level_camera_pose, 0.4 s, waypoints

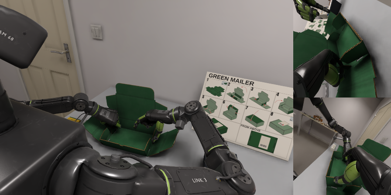R -14 540 652, -48 88 1, -79 -45 41, 50, tips 15 2 124, 15 92 125, 6 43 74, -10 40 66, -21 39 60. L -170 638 809, 12 90 43, -97 2 23, 0, tips 16 -38 106, 19 -52 107, 7 -45 62, -10 -43 56, -22 -42 51. Base. Camera 1488, -1 50 87, 100 1 0
R496635413452588501421455541050t500500500i500500500m500500500r500500500l500500500 L458660452512590543403502523000t500500500i500500500m500500500r500500500l500500500 B500500500

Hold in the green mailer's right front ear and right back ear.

R497635413452588501421456542037t549593455i510549475m498604534r492588544l485558539 L457662452510590542403500523000t505478485i505520485
